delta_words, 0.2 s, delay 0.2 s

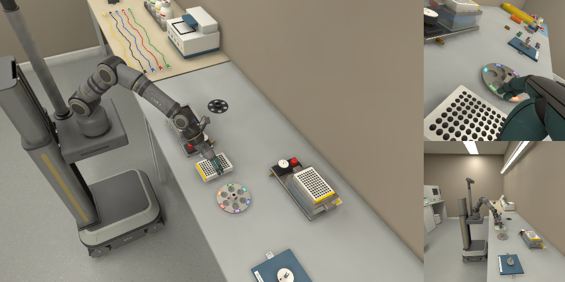R 20 921 708, 28 95 13, 47 -2 -88, 81, tips 12 -18 99, 18 96 100, 3 97 101. Base. Camera 1820, 1 75 66, 100 -1 0

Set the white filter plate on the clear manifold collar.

R down 20t500504502i500499500m500498501 B500500500
